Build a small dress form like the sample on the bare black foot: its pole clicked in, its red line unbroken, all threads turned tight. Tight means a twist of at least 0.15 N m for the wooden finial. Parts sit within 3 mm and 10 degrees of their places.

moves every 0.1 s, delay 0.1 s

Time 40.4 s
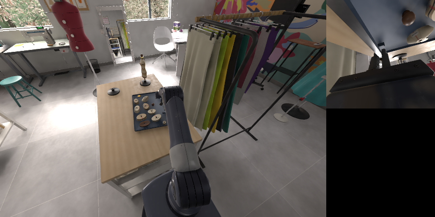C546 R541680463498575567400500498010e538590353 E488545

E601500
E569500
hold
hold
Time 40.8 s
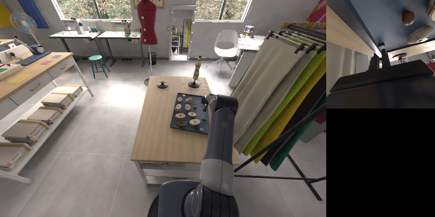C546 R607680442518574564404500527010e572590337 E505545

hold
hold
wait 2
R500497498
R497486497
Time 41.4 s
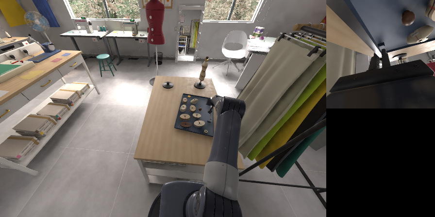C546 R609680441518575564404500528010e573589337 E506545

R493474494
R485466487497503501500
R477465480493506502500
R471468475490509503500
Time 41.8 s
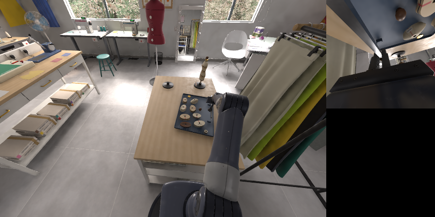C546 R604669437520576561405499531010e568576332 E506545

R468473472488511504500
R466477470487512505500
R465479468487512506500
R464481468488512507500
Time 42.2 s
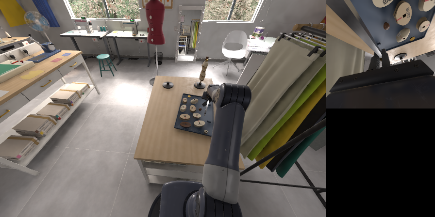C546 R590657425523587544411500546010e559563327 E506545

R463482468488512508500
R461484467488512508500
R461485467488512508500
R460486467488512509500
